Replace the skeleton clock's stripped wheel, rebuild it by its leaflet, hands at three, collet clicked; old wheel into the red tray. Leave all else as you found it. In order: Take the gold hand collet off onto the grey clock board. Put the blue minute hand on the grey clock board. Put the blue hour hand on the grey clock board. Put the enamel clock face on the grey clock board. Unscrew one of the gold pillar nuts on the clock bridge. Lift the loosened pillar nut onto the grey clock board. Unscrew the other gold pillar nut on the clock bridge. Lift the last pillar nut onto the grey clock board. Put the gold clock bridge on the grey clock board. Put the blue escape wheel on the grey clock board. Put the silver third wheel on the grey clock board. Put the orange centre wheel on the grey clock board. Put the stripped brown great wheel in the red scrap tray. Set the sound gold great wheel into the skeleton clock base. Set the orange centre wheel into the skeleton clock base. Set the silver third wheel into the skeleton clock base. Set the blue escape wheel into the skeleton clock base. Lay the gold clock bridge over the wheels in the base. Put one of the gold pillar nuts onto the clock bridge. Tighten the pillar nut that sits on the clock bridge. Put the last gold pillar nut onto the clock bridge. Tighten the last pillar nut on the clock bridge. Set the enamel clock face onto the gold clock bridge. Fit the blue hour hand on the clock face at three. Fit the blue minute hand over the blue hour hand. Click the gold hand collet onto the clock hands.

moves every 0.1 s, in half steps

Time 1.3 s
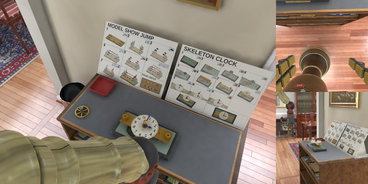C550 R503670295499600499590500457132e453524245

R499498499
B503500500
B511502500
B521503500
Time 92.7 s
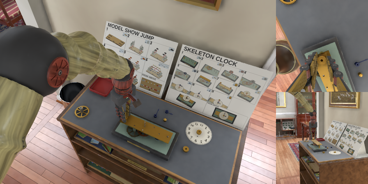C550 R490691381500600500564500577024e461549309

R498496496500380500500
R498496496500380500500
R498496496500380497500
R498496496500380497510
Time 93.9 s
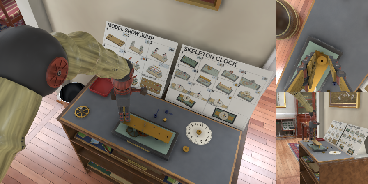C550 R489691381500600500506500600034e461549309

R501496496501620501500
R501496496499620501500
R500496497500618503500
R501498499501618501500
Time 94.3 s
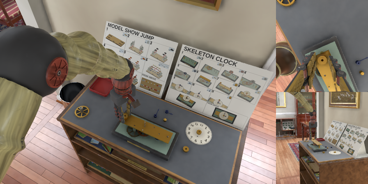C550 R489691381500600500582500557034e461549309

R501496499500620500500
R500496497500620500500
R500496497501620501500
R501496496501620501500
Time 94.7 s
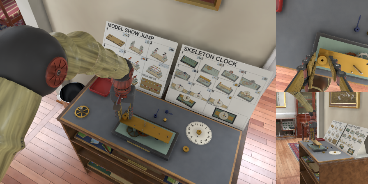C550 R489691381501600500598499483034e461549309

R501496496501620501500
R500498497501618501500
R500498497500618503500
R501496499500620503500
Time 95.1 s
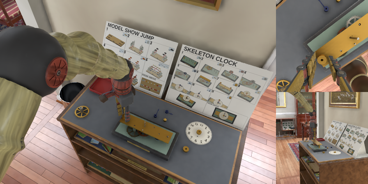C550 R489691380500600500538500408034e461549309

R501496499501620501500
R500496497501620501500
R500496497501618501500
R503496497500618500486
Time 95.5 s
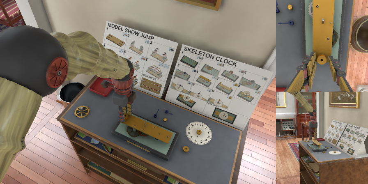C550 R489691381500600500452500412034e461549309

R501496496500620500500
R500498497501620501500
R500496497501620501500
R500496497501612501500
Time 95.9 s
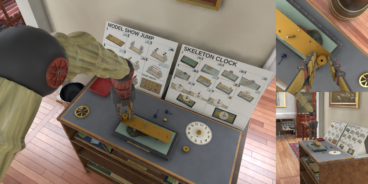C550 R489691380500600500401500483030e461549309

R501496499501570501500
R501498499500524500500
R501498499500504500493
hold
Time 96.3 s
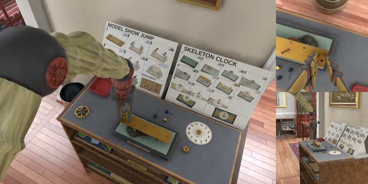C550 R489691381500600500401500515024e461549309

hold
hold
R501498499500450500500
R501498499501400499500
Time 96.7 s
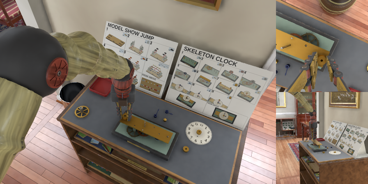C550 R489691380500600500401500490024e461549309

R501498499501380499500
R501498499500380497500
R501498499500380497500
R501498499500378500500
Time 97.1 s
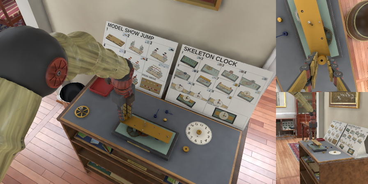C550 R490691380500600500445500416024e461549309

R501498499500378500500
R499498499501380499500
R499498499501380499500
R499498499500378500500
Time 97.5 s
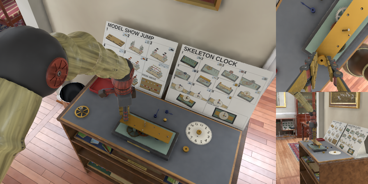C550 R490691380500600500531500405024e461549309

R499498499500378500500
R499498499499380499500
R499498499499380499500
R497496497500380500500
